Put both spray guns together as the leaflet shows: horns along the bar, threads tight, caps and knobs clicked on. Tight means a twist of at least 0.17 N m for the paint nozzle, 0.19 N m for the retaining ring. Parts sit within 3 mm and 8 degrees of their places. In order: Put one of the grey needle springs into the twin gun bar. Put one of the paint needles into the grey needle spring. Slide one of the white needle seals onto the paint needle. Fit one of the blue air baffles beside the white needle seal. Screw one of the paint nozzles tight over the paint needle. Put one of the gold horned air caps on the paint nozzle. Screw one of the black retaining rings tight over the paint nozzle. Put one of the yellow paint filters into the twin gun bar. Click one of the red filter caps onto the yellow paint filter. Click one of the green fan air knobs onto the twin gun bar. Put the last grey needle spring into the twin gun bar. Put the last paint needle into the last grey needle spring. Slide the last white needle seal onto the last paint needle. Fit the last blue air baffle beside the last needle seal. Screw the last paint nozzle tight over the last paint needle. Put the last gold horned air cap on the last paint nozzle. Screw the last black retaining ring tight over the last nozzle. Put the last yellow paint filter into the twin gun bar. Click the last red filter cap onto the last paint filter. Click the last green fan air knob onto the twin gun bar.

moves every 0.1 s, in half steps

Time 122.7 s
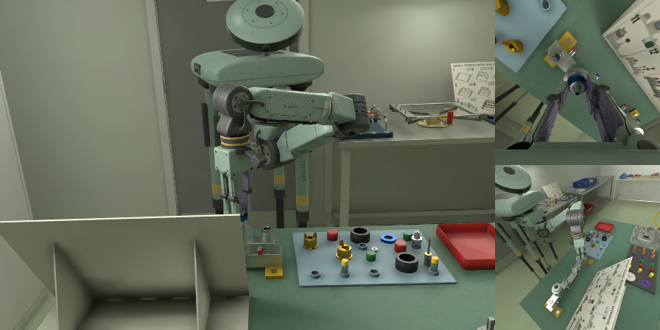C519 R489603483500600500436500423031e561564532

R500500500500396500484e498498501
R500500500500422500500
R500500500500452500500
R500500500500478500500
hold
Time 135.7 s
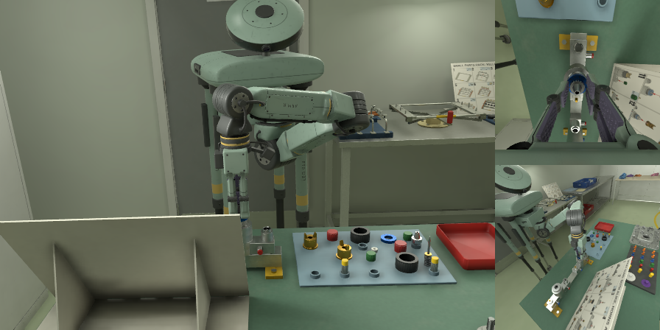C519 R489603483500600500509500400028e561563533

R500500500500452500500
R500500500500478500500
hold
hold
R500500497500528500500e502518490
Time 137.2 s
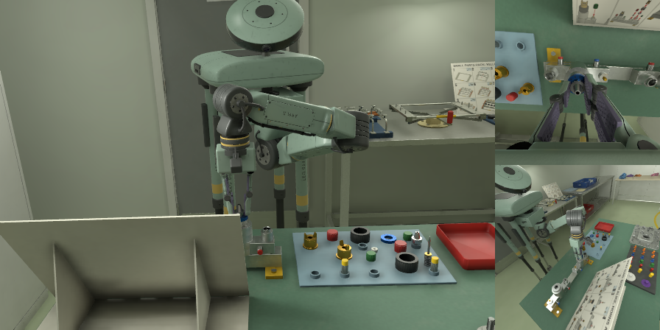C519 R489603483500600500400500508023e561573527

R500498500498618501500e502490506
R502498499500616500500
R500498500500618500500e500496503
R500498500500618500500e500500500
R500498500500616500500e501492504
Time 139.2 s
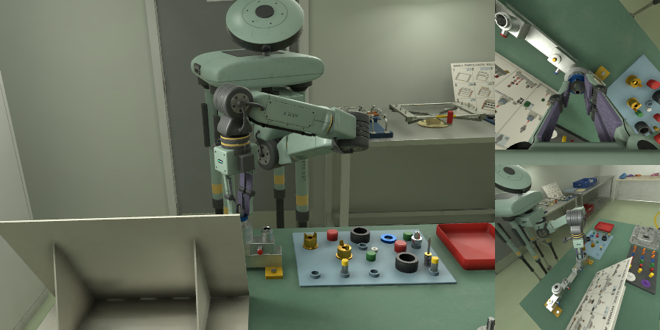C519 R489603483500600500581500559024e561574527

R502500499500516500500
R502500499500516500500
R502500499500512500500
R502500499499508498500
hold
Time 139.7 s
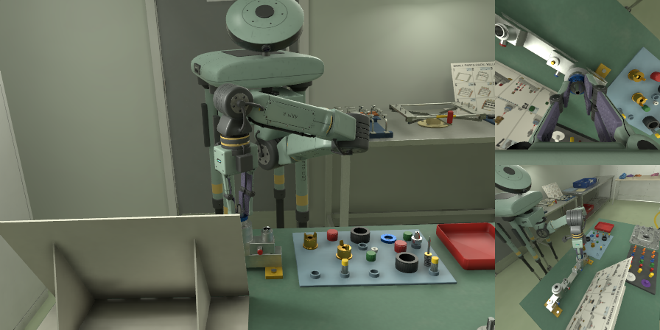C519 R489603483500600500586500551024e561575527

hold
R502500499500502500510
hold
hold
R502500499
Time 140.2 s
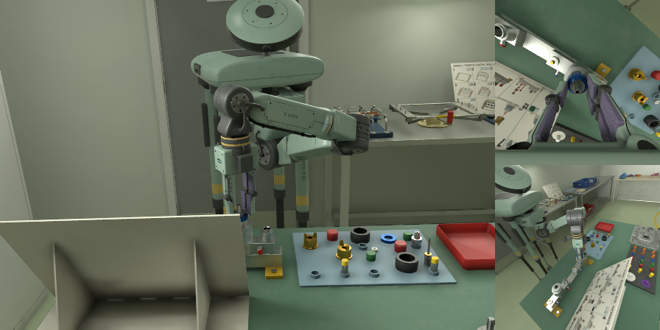C519 R489603483500600500587500550034e561575527

R500496500
R500478500
R501456502500498500500
R516432507500486500500
R537424517500476500500
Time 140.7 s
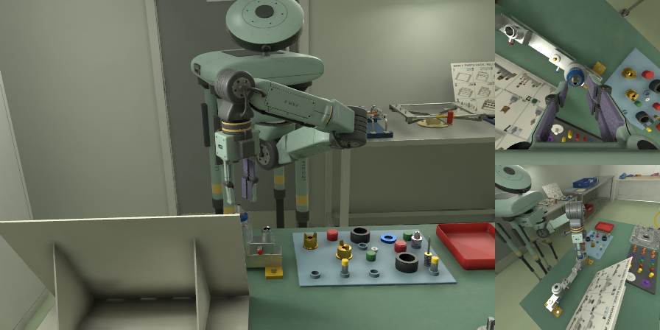C519 R491593484500600500584500555034e560571528

R565444530499468498500
R585480539500468500510
R596512543500466500500
R595530542500468500500
R589544541502466499500e577508579
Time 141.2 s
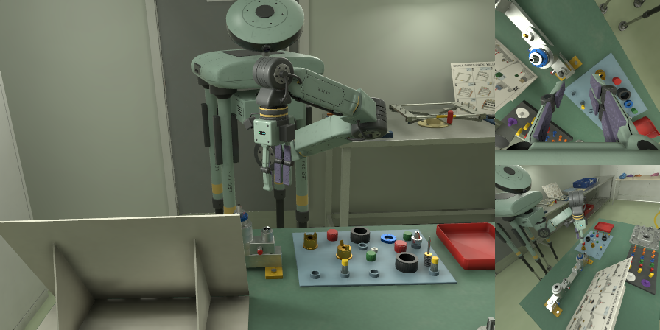C519 R513592494500600499565501576044e576569542

R584556538503466500500e569498589
R577568535503466500500e565510584
R569576532502468499500
R556584525502468499500
R541586519500470500500
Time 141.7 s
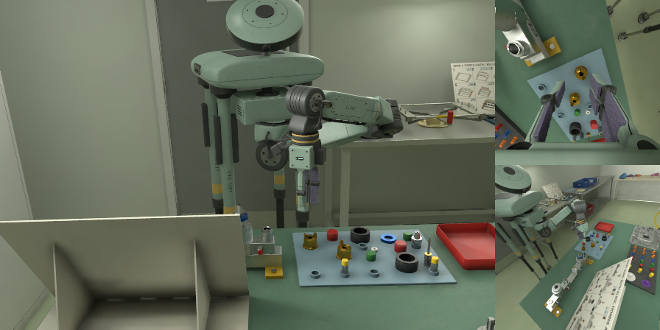C519 R530611501500600500540500592044e592574561

R522570511500480500500
R508550504500488500500
R500526500
R500510500
hold
hold
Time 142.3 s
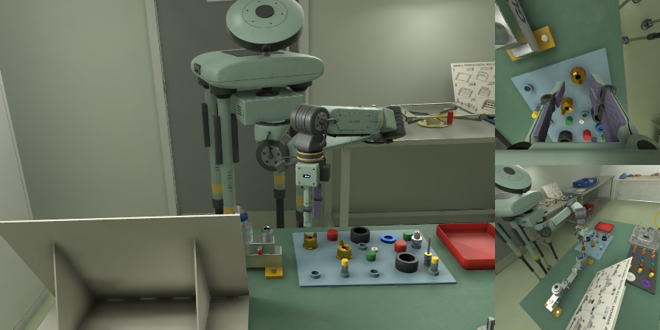C519 R532620502500600500533500595044e595579564

R500522500
R501546502
R501560502
R500556500
R500542500
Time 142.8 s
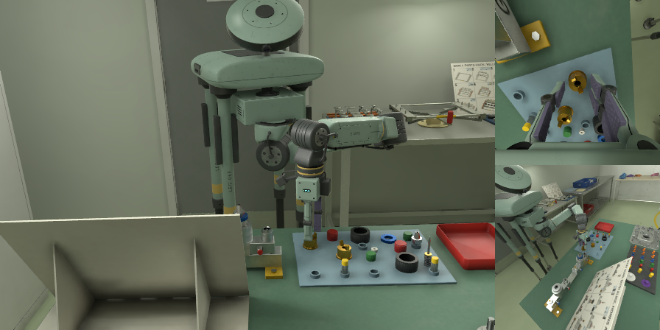C519 R532630503500600500533500595044e597584564

R500528500500500500484
R500514500
hold
hold
hold
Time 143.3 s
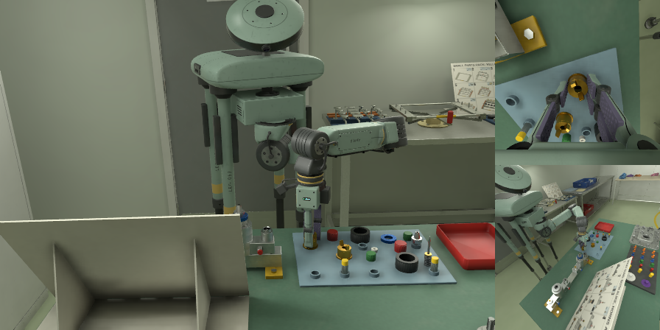C519 R532634502500600500533500595032e597586564

R500478500
R496454498500502500495
R481428492500504500500
R463416483500506500500
R447412476500506500500
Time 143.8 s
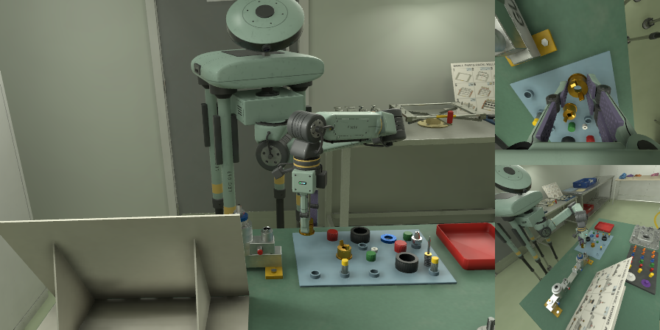C519 R529621501500600500535500594032e594579561

R439416472500508500500
R433420471500508500500
R431424468500508500500
R427426466500506500500
R426430465500508500500
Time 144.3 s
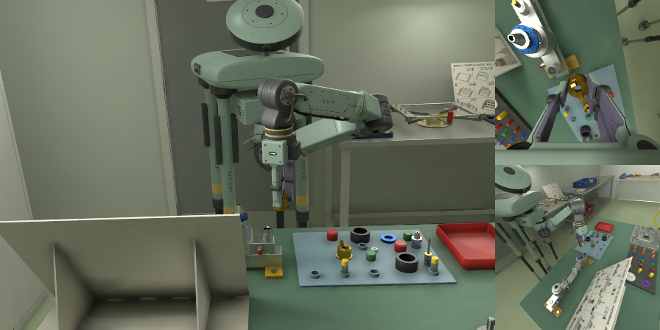C519 R511601493500600501541499591032e578567546

R423434465498508501500
R419440463498508501500
R419456463497506500500
R424476466499506498500
R451504478498504501500
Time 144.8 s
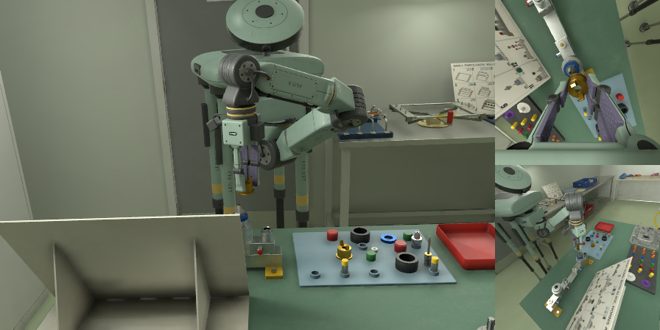C519 R491588484501600501547499588032e558559534

R480524491498502501500
R499524498
hold
hold
hold
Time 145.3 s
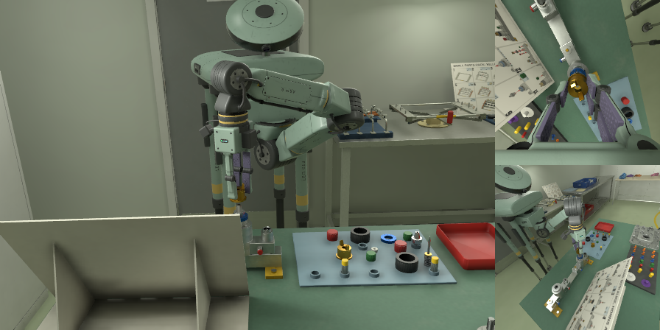C519 R489591483500600500547500588032e558560533

R503512500500502500500
R503526500500504500500
R500536500
R500534500
R500526500
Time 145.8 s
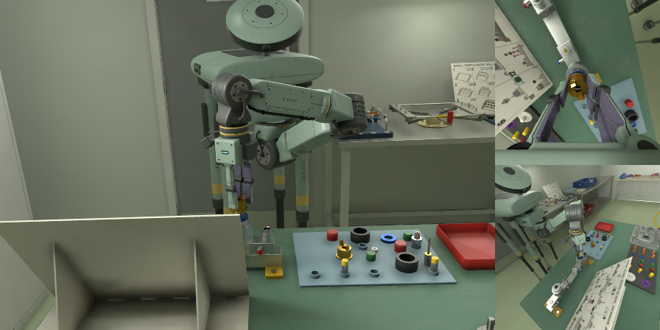C519 R489598483500600500549500587032e560563532

R500518500
R500514500
R500512500
hold
hold
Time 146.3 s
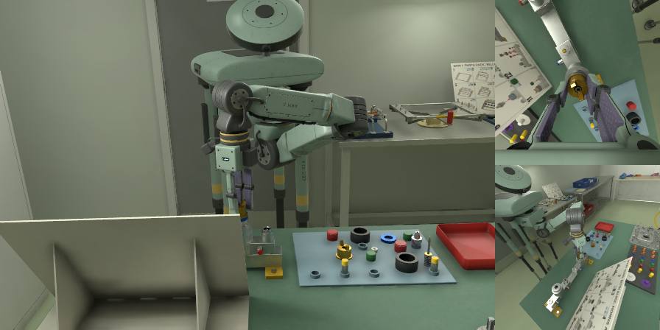C519 R489601483500600500549500587032e561565531

hold
R500500500500500500510
hold
hold
hold
hold
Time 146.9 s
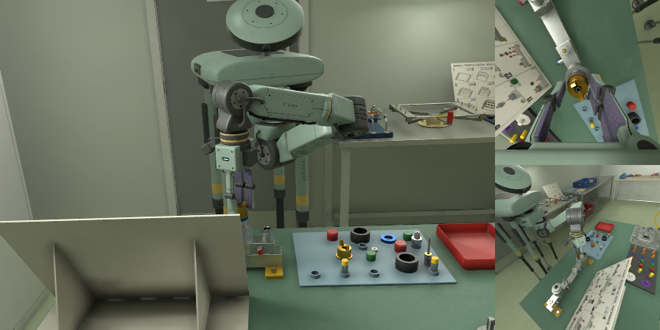C519 R489601483500600500549500587042e561565531

hold
R500486500
R500462500
R507434502500498500500
R515416506500492500500
R543428515500482500500e510462535
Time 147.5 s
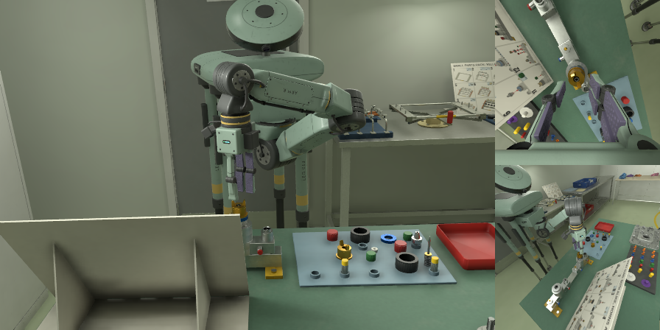C519 R490589483500600500547500588042e558560533

R575466527500472500500
R604502534500464500519
R611522536500460500500
R608532536502460499500
R606536536502460499500
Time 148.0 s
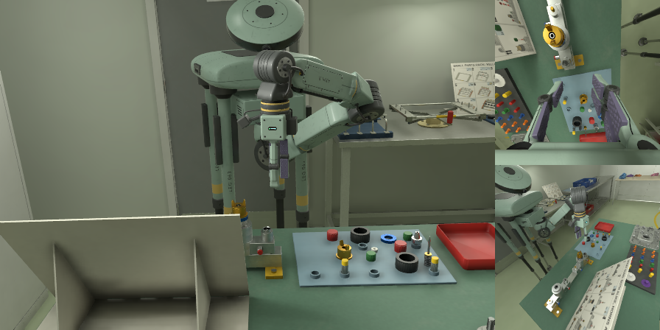C519 R514588491500600499518501598054e576559549

R606540536503460500500
R603542535501462502500
R602544534502462499500
R602546534502462499500e548520582
R602550534502460499500
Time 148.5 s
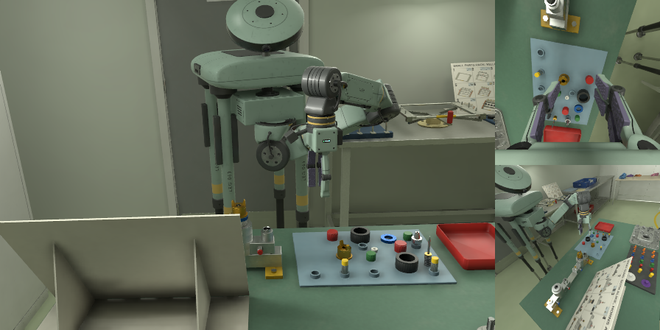C519 R540599500500600500484500599061e592565570

R602554534500460500500
R595560532500462500500
R587566528502462499500
R564564523502468499500
R536554512500480500500
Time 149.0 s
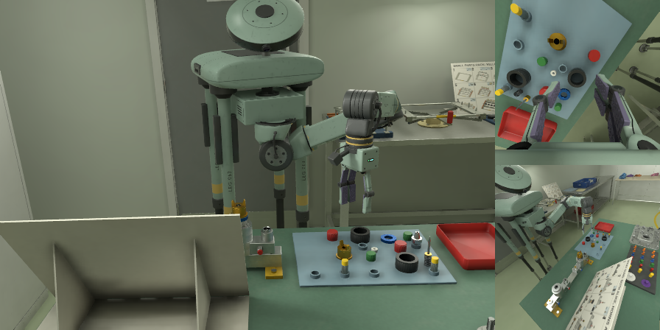C519 R563615507500600500452500588061e600573588

R514536504500490500500
R503516500
hold
R500500500
hold
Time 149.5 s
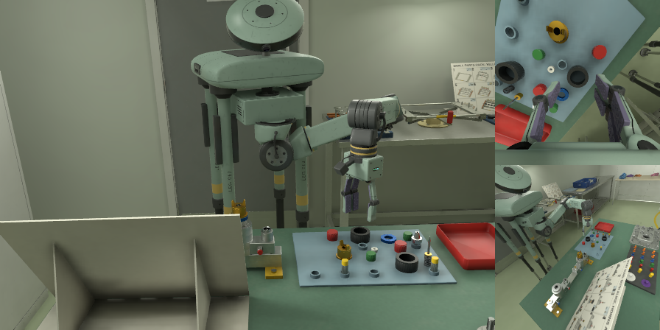C519 R565620508500600500448500586061e601575589

R500512500
R500532503
R500550503
R501556502
R500548500
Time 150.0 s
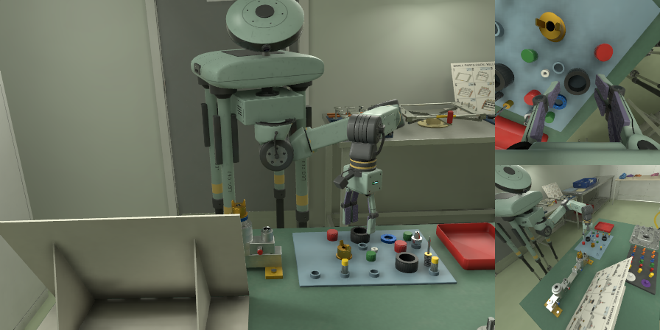C519 R565630508500600500448500586061e602579590

R500532500
R500518500499500498484
hold
R500502500500500500500
hold
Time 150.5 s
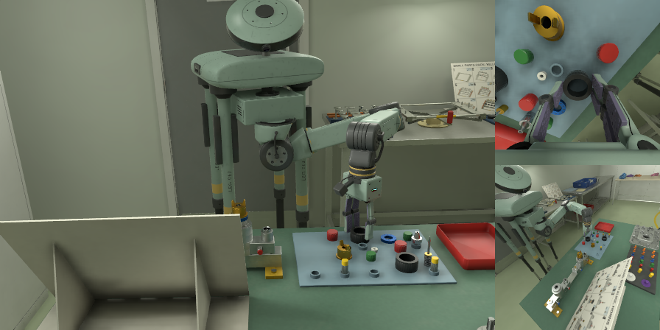C519 R565633508500600500448500586048e603581590

hold
hold
R500500500500500500495
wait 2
R499478498
R493452498500496500500
R470428491500484500500
R445422483500474500500
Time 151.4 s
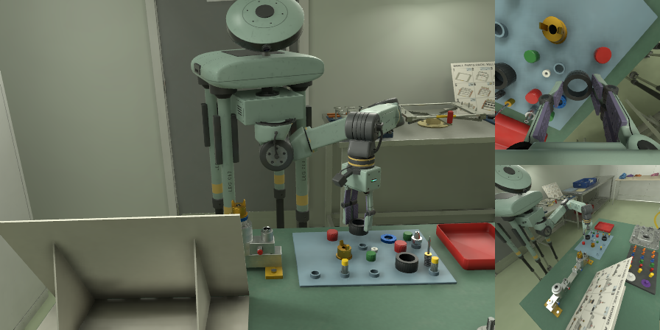C519 R563625508500600500444500583048e601577589

R425422473500468500500
R415426471500466500500e464450436
R412432471500468500500e466466429
R411438469501468502500e466480422
R408438469501466502500e459476420
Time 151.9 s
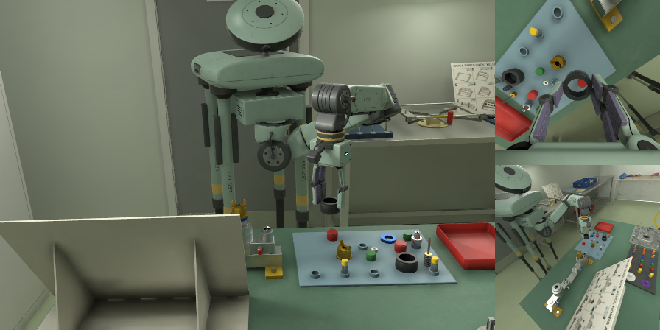C519 R542606501500600500423500564048e593565572

R405442468500466500500e455482418
R405444468499468498500e449480420
R404446467498468501500e440472428
R404448467498468501500e434476427
R401450466498466501500e430478428
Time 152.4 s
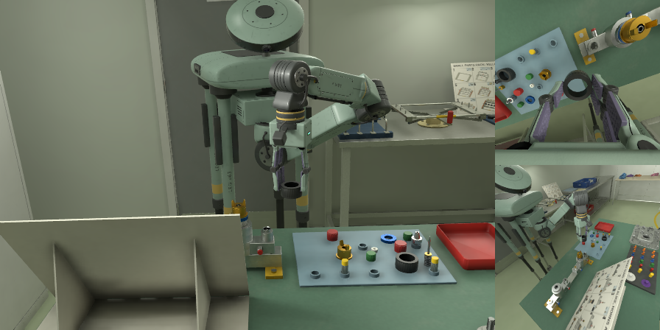C519 R517592492500600500408500539048e578559553

R398454466500466500500e423488423
R398458466500468500500e418484433
R402472468500470500500e420494439
R412488471497472500500e429502447
R442512479498480501500e460512463
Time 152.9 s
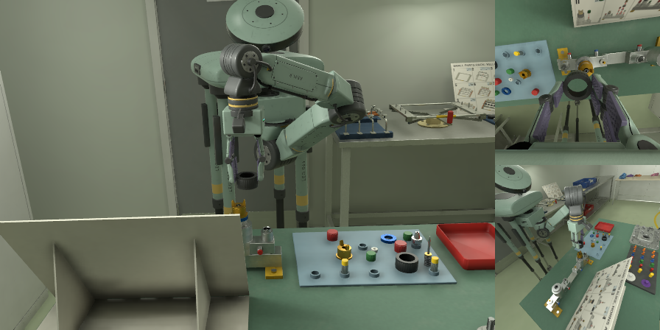C519 R492583484500600501401500512048e557557535

R474528490498490501500
R496522498
R503510500
hold
hold
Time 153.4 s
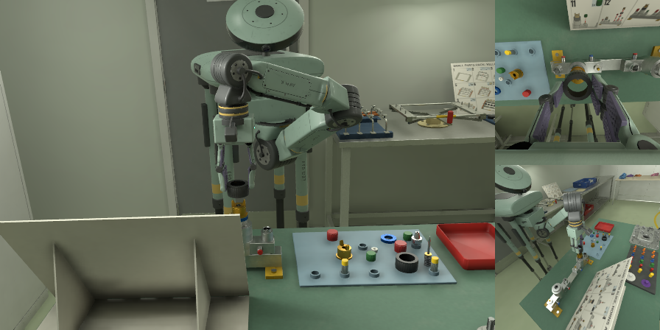C519 R489587483500600500400500507048e556558533

R500518500
R500536500
R502552499
R500554500
R500544500
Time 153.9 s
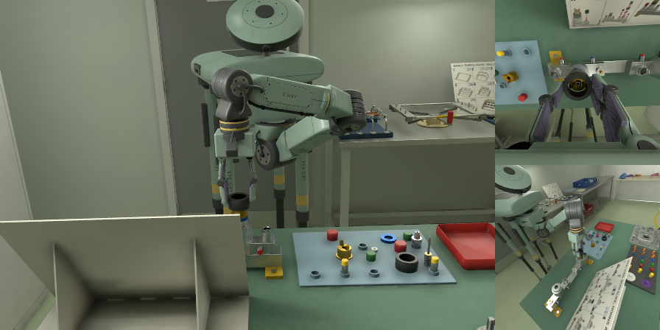C519 R489596483500600500400500507048e559562533

R500528500
R500522500
R500520500
R500518500
R500514500
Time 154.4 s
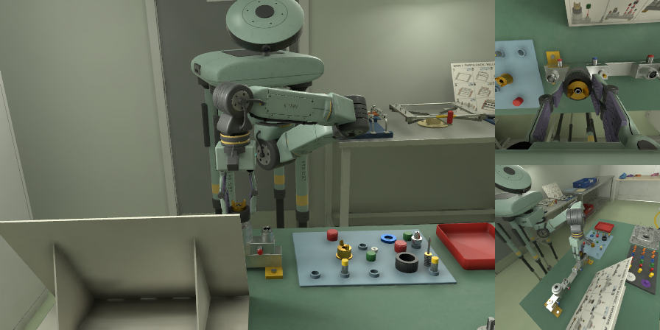C519 R489603483500600500400500507048e561565532

R500510500
hold
hold
R502502499500526500490
R502502499500556500500
